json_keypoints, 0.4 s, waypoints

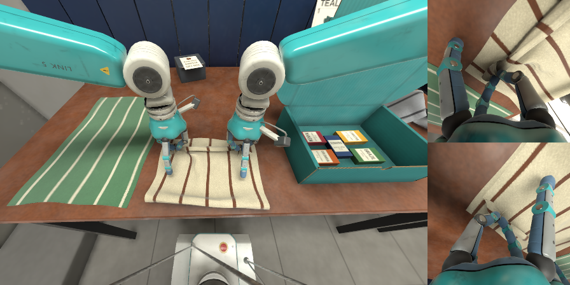R 387 -75 27, 0 0 -100, 3 100 0, 0, tips 0 -6 124, 83 0 119, 0 7 124, -75 0 122. L 390 109 25, -1 1 -100, -3 -100 0, 0, tips 0 5 123, 76 0 122, 0 -6 123, -75 0 122. Base. Head 0 52. Camera 151 0 352, 61 0 -79, 0 -100 0
{"right": {"points": [386.8, -75.0, 147.0, 387.1, -84.8, 27.0, 387.7, -64.8, 27.0], "thumb": [0.0, -5.9, 124.1], "index": [83.1, 0.0, 118.7], "middle": [0.0, 6.8, 123.7], "ring": [-75.1, 0.0, 121.8]}, "left": {"points": [391.2, 108.7, 145.0, 389.4, 99.3, 25.0, 389.9, 119.3, 25.1], "thumb": [0.0, 5.2, 123.1], "index": [75.5, 0.0, 121.7], "middle": [0.0, -6.5, 122.8], "ring": [-75.5, 0.0, 121.5]}, "base": [0.0, 0.0, 0.000], "head": [0.001, 0.908]}

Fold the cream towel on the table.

{"right": {"points": [389.6, -75.6, 147.4, 390.4, -86.1, 27.5, 391.1, -65.5, 27.4], "thumb": [0.0, 12.7, 112.2], "index": [85.1, 0.0, 116.7], "middle": [0.0, -16.2, 107.7], "ring": [-75.4, 0.0, 121.6]}, "left": {"points": [394.0, 108.6, 145.6, 392.7, 99.2, 25.5, 393.2, 119.2, 25.6], "thumb": [0.0, -9.8, 113.1], "index": [76.6, 0.0, 121.5], "middle": [0.0, 15.5, 107.8], "ring": [-76.0, 0.0, 121.3]}, "base": [-0.2, 0.0, -0.001]}
